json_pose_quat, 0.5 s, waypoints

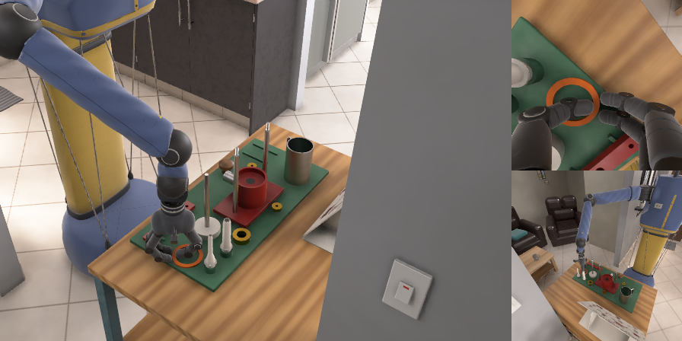R 823 -508 877, -3 -2 -100, -76 -65 3, 8, tips 0 -16 159, 15 14 160, -15 14 160. Base. Camera 1561 -1261 2030, -42 65 -63, 82 58 5
{"arm": {"position": [0.823, -0.508, 0.877], "rotation": [0.015, 0.907, -0.421, -0.008], "gripper": 0.008, "thumb": [0.000, -0.016, 0.159], "index": [0.015, 0.014, 0.160], "middle": [-0.015, 0.014, 0.160]}, "base": [0.000, 0.000, 0.000]}

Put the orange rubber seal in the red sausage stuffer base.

{"arm": {"gripper": 0.000, "thumb": [0.000, -0.013, 0.158], "index": [0.015, 0.009, 0.159], "middle": [-0.015, 0.009, 0.159]}}
